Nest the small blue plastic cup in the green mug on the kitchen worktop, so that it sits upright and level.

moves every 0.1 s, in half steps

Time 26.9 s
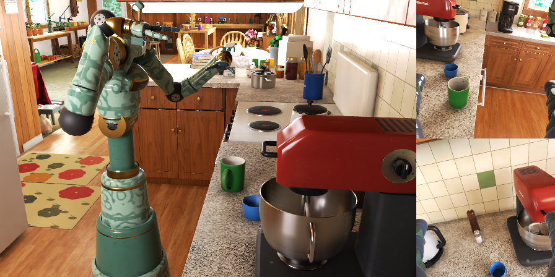C519 R478520502598513483481512402083t500451596i500549597e416572496 L513562612488512402401491511083t500550596i500451597e467592664

R497498503 L497498503
R507512502500500503500
R525534501503502509500
R540556501504504516500 L499500501
R549570503503504521500
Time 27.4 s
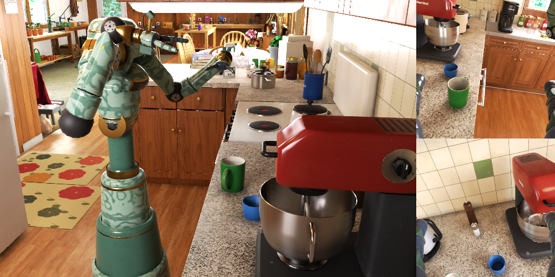C519 R484527502596519482479512403083t500450596i500549597e416574497 L513562613488512402401491511083t500550596i500451597e467592664

R554578505505504526500
R555582503506506527500
R557582502506506530500
R557582502507506531500
R554582502509506533500e516454477
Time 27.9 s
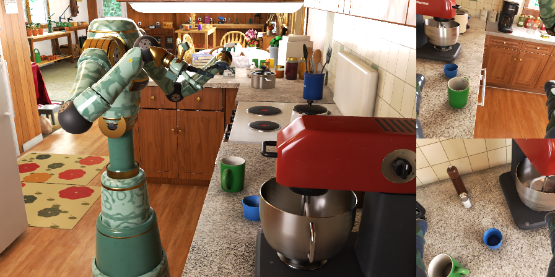C519 R501552502585548479471511405083t500450596i500549597e416571495 L513562612488512402401491511083t500550596i500451597e467592664

R552582503509506533500
R550584500507506534500
R548586499506508533500e555486495
R548586499506508533500
R548586502509506533500
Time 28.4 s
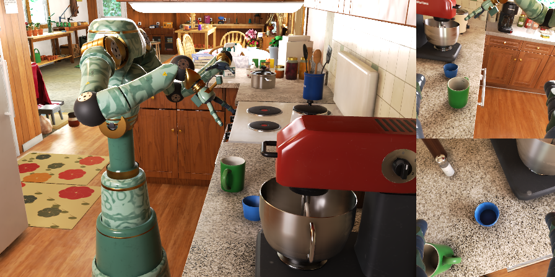C519 R513573501568570478462507408083t500450596i500549597e428565493 L513562612488512402401491511083t500550596i500451597e467593664

R547588503507504531500
R544590503506504530500
R540590501505504528500
R538592500506504527500
R534594498505504520500
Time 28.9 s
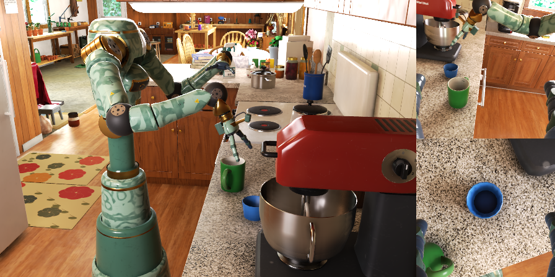C519 R526600501543588481457502410083t500450596i500549597e444575502 L513562613488512402401491511083t500550596i500451597e467593664

R528592498502504514500
R520582498501502510500
R514568498
R506544497
R500518500
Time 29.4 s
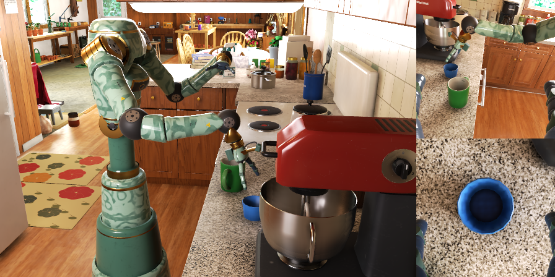C519 R530618500537591481456500410083t500450596i500549597e451580510 L513562613488512402401491511083t500550596i500451597e467593664

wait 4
R496496501
hold
hold
R499500501
R503518500
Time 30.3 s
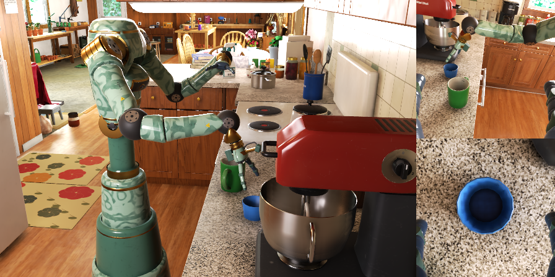C519 R530618500538591481455500410083t500450596i500549597e450580510 L513562613488512402401491511083t500550596i500451597e467593664

R509540497
R509554497501500499500
R507556496
R504548499
R503536500
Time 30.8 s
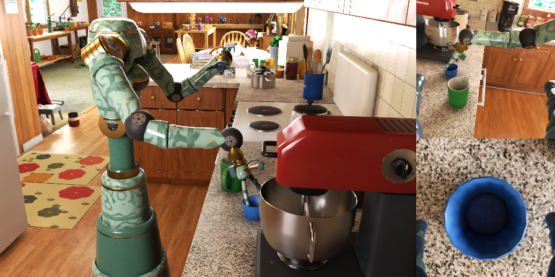C519 R533631500538591482455501410083t500450596i500549597e454583515 L513562613488512402401491511083t500550596i500451597e467593664

R500518500
hold
hold
R496500501t500504500i500495500
Rt500505500
R497500500t500505500
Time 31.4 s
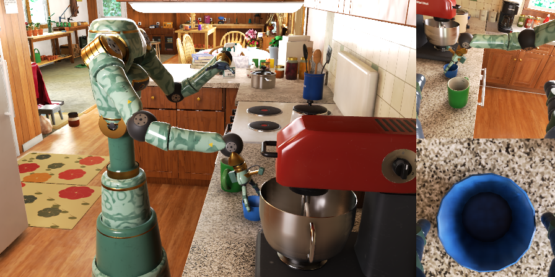C519 R533634499538591482455501410080t500454597i500545597e455583516 L513562613488512402401491511083t500550596i500451597e467593664

R497496500t500504500i500496500e506492497
R497480500t500504500i500496500
R496460501i500496500
R496442504500494500500t500503500i500496500
R496432507500486500500i500496500
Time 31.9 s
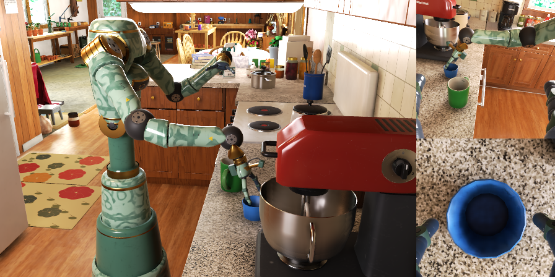C519 R533627500538591482457501410069t500460597i500539597e453581513 L513562613488512402401491511083t500550596i500451597e467592664

R495428510499476499500t500503500i500496500
R494432514500468500500t500500499i500496500
R491436517500466500500t500497500i500496500
R489442521500466500500i500496500
R489446529500466500500i500496500
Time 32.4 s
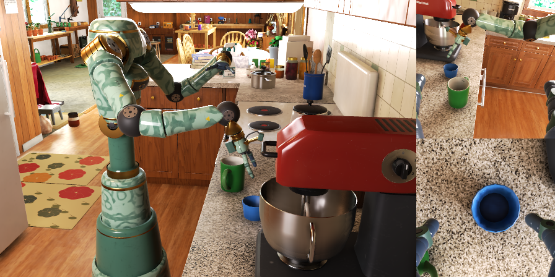C519 R532610503542590493483500402064t500459597i500534597e450576507 L513562613488512402401491511083t500550596i500451597e467592664

R487452536500468500500i500496500
R486462543500468500500i500496500
R483472549500470500500i500496500e497490491
R483482549500476500500i500495500
R484490542500482500500i500495500
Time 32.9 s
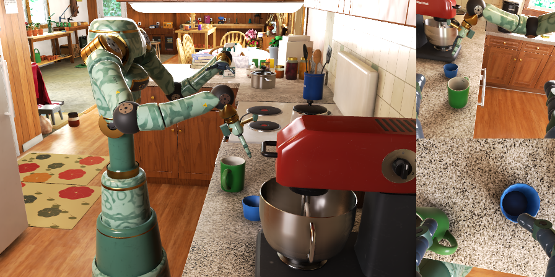C519 R528601515542590504510500401059t500458597i500528597e448574504 L513562613488512402401491511083t500550596i500451597e467592664

R489498527500490500500i500495500
Ri500495500
Ri500495500
Ri500495500
Ri500495500
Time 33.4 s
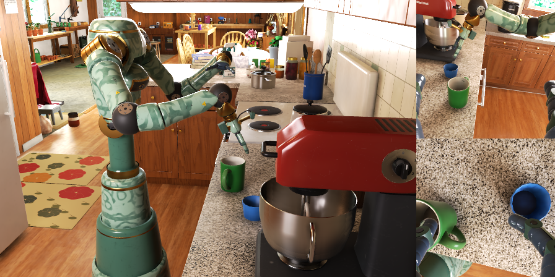C519 R527601518542590506515500401052t500458597i500521597e448574504 L513562613488512402401491511083t500550596i500451597e467592664

Ri500494500
Ri500494500
Ri500494500
Ri500494500
Ri500494500
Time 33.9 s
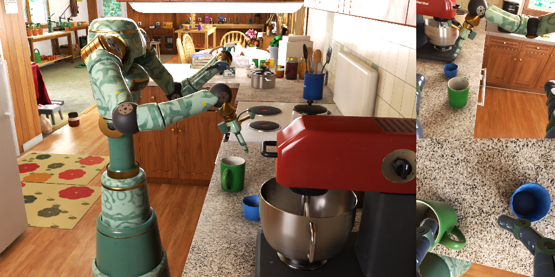C519 R527601518542590506514500401044t500458597i500513597e448574504 L513562613488512402401491511083t500550596i500451597e467592664

Ri500494500
Ri500494500
Ri500494500
Ri500494500
Rt500510500i500495498
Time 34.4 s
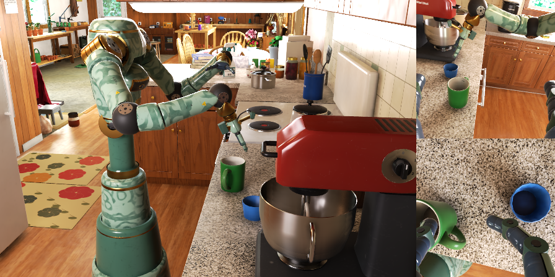C519 R527601518542590506514500401037t500458597i500506597e448574504 L513562613488512402401491511083t500550596i500451597e467592664

Rt500516500i500489494
Rt500510500i500498500
Rt500506499
Rt500504500
Rt500505500
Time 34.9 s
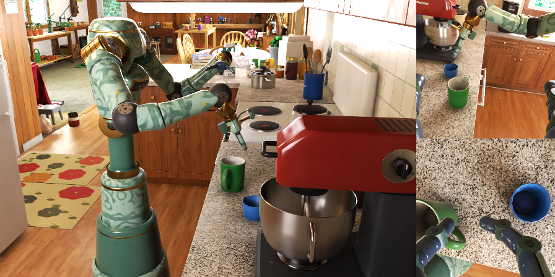C519 R527601518542590506514500401018t500472596i500500596e448574504 L513562613488512402401491511083t500550596i500451597e467592664

Rt500505500
Rt500505500
Rt500505500
Rt500505500
Rt500505500
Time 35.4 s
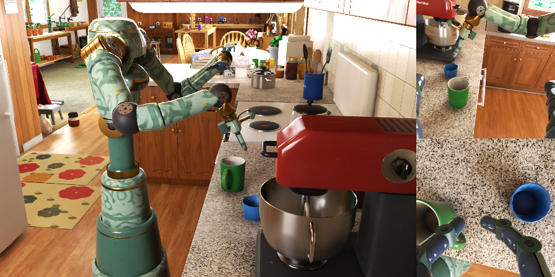C519 R527601518542590506514500401010t500480597i500501597e448574504 L513562613488512402401491511083t500550596i500451597e467592664

Rt500506500
Rt500506500
Rt500506500
R499498499t500498500i500514500
R497496491500504500500t500485500i500527500
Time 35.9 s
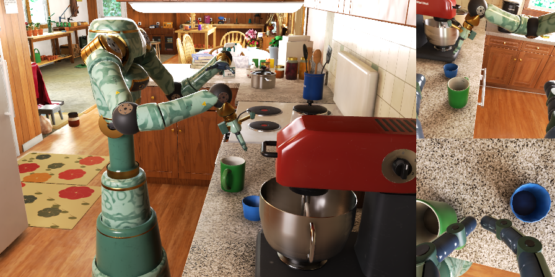C519 R527601518542590506514500401005t500487597i500503597e448574504 L513562613488512402401491511083t500550596i500451597e467592664

R498496486500508500500t500472500i500537500
R496496481500512500500t500468499i500538499
R497498479500514500500t500479500
R497500479500514500500t500490499
R498502477499516499500t500496499i500505499
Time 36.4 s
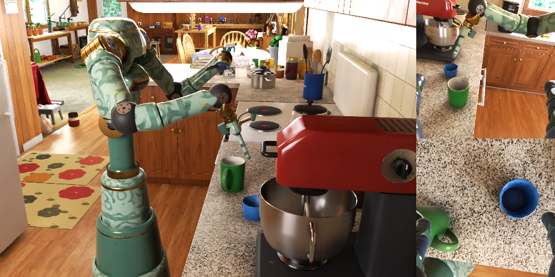C519 R527601513542591502505500400083t500453597i500546597e447574503 L513562613488512402401491511083t500550596i500451597e467592664

R499502479499516499500
R499504482500516500500
R499508482500516500500
R499510484500518500500
R500512486500518500500
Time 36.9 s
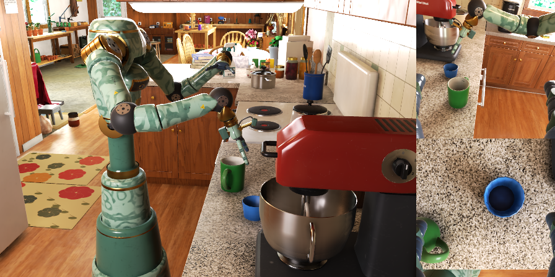C519 R528603507542590495489500401083t500450596i500549597e447574503 L513562613488512402401491511083t500550596i500451597e467592664

R500512486500516500500
R502514487500516500500
R502514490500516500500
R502516490500518500500
R502518490500518500500
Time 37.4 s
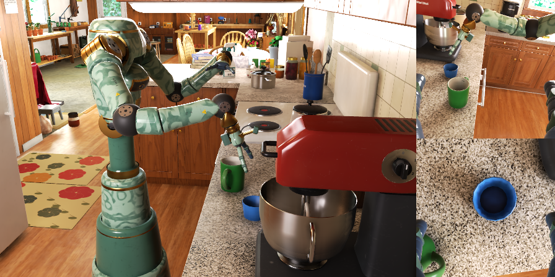C519 R529607503541591489473500404083t500450596i500549597e448576505 L513562613488512402401491511083t500550596i500451597e467592664

R502518493500516500500
R503520494500516500500
R503520494499516499500
R503520494499514499500
R502522496500512500500
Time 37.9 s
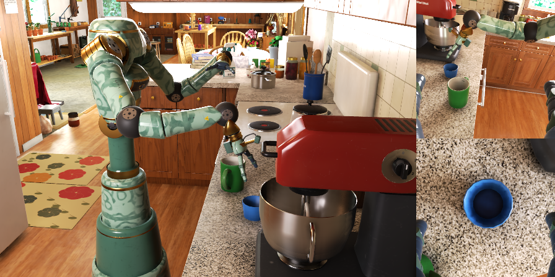C519 R530612501539590483461500408083t500450596i500549597e450578508 L513562613488512402401491511083t500550596i500451597e467592664

R502522496500510500500
R503520497
R503518497
hold
R499500501
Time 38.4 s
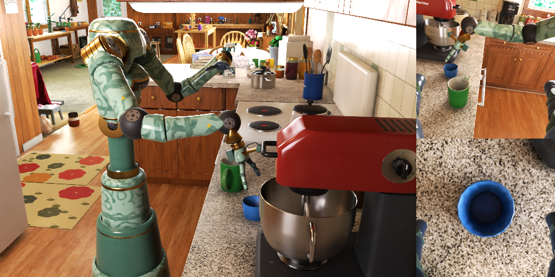C519 R531618500538590481456500410083t500450596i500549597e451580510 L513562613488512402401491511083t500550596i500451597e467592664

hold
hold
R501520499
R503542497
R506554497
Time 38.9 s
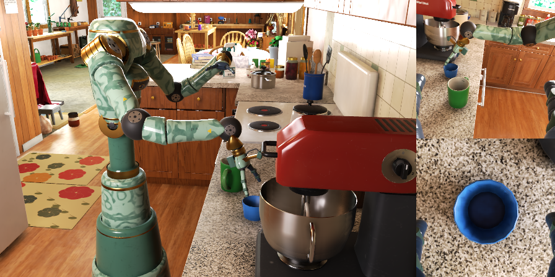C519 R532624500538590481456500410083t500450596i500549597e452581511 L513562613488512402401491511083t500550596i500451597e467592664

R504556499
R503548500
R500536500500500500500
R499518499
hold
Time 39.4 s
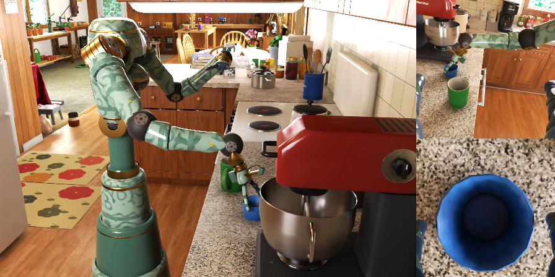C519 R533634499538591481456500410083t500450596i500549597e455583516 L513562613488512402401491511083t500550596i500451597e467592664

hold
Rt500504500i500495500
R499498501t500506500
Rt500506500i500495500
Rt500505500i500496500
Ri500495500
Rt500503500
Rt500503500i500496500
Rt500503500i500496500
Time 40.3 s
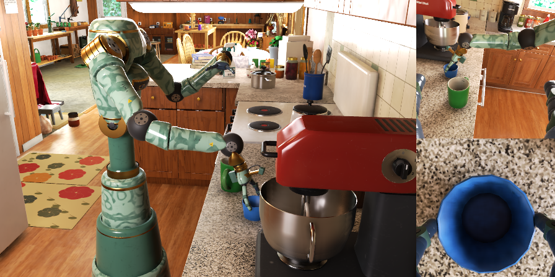C519 R533634499538591481456500410068t500460596i500539597e455583516 L513562613488512402401491511083t500550596i500451597e467592664

Rt500503500i500496500
Rt500501500i500495500
Rt500503501i500493501
Rt500511501i500483500
Rt500519500i500474497
Rt500519500i500473497
Rt500520499i500472496
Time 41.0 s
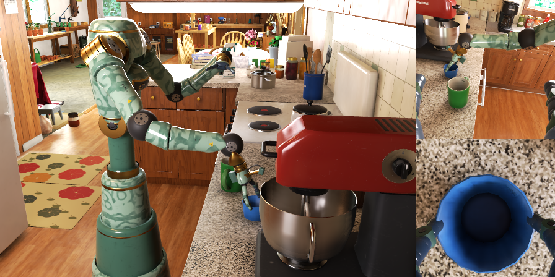C519 R533634499538591481456500410062t500463597i500535597e455583516 L513562613488512402401491511083t500550596i500451597e467592664

hold
hold
Ri500471496
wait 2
R497480503
R497460503
R497440503500492500500e495480477
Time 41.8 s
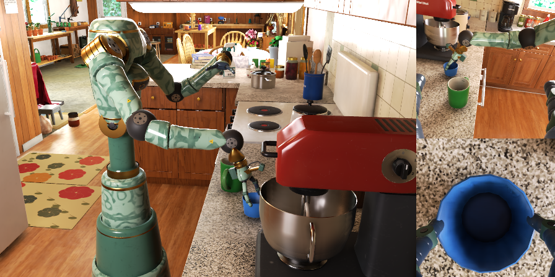C519 R533630500538591481455500410062t500463597i500535597e454582515 L513562613488512402401491511083t500550596i500451597e467592664

R497430506500484500500e493476471
R494428511500476500500
R492432512500470500500
R492436515500466500500
R492440521500466500500
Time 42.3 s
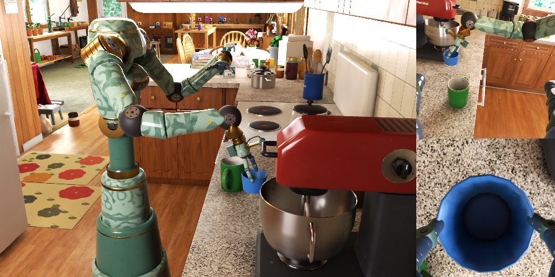C519 R532614502541591489474500404062t500463597i500535597e451577507 L513562613488512402401491511083t500550596i500451597e467593664

R489446529501466501500
R487454536501466501500
R486462543500468500500
R483470549500470500500
R481482547500476500500
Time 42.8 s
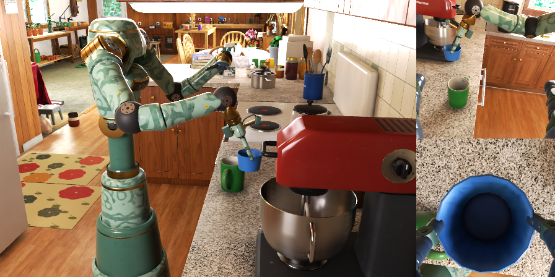C519 R530602511542591502504500400062t500463597i500535597e449574504 L513562613488512402401491511083t500550596i500451597e467592664

R484492542500482500500
R489496527500490500500
hold
hold
hold
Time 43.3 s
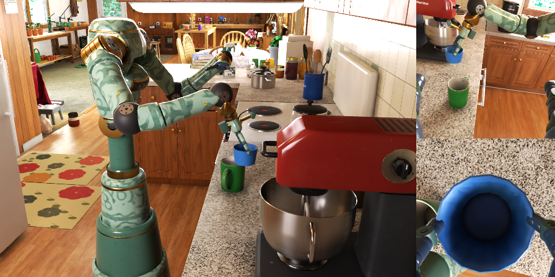C519 R527601518541591506515500401062t500463597i500535597e448575504 L513562613488512402401491511083t500550596i500451597e467592664

R494498520
R487498539
R483498552
R482500557
R482502560
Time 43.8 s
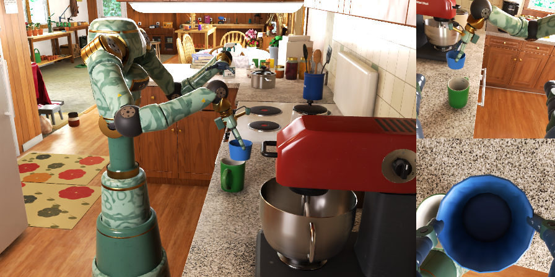C519 R524601529541591506515500401062t500463597i500535597e448577506 L513562613488512402401491511083t500550596i500451597e467592664

R481504564e507512513
R481512562
R483522555
R487536539
R492544524
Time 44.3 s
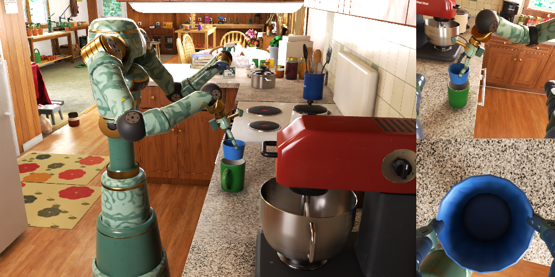C519 R521606542541591506515500401062t500463597i500535597e449582510 L513562613488512402401491511083t500550596i500451597e467592664

R495544510
R497540503
R497534500
R497530500
R497524500
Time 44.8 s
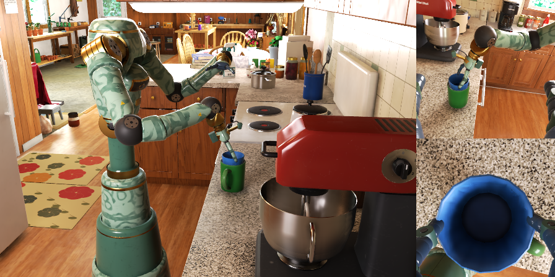C519 R521617543541591506515500401062t500463597i500535597e447585512 L513562613488512402401491511083t500550596i500451597e467592664

R497518500
hold
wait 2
Rt500510500i500485500
Rt500499500i500500501
Rt500498500i500502500
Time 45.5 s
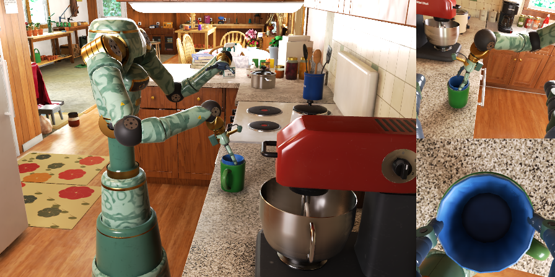C519 R521619543541591506515500401063t500462597i500537597e446586513 L513562613488512402401491511083t500550596i500451597e467592664

R499500501t500496500i500504500
Rt500491500i500509500
hold
R497498500t500496500
hold
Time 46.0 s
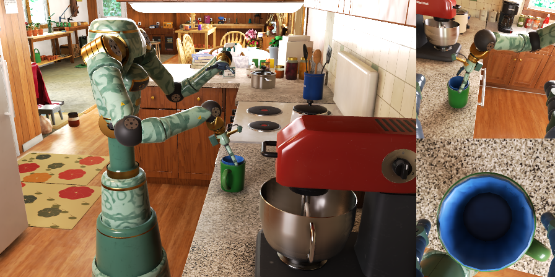C519 R521619543541591506515500401083t500453597i500547597e446586513 L513562613488512402401491511083t500550596i500451597e467592664

hold
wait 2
R496478501
R494454500
R487434498
R482422498
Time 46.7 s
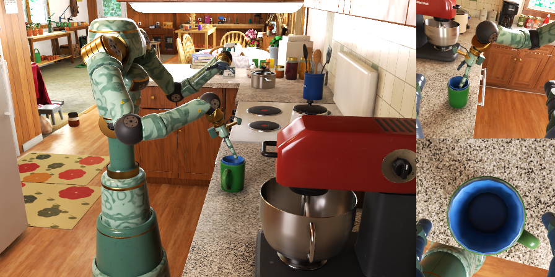C519 R520611543541591506515500401082t500454597i500547597e447584511 L513562613488512402401491511083t500550596i500451597e467592664

R473416498e505470476
R469418496
R469430496
R473446498
R485470498
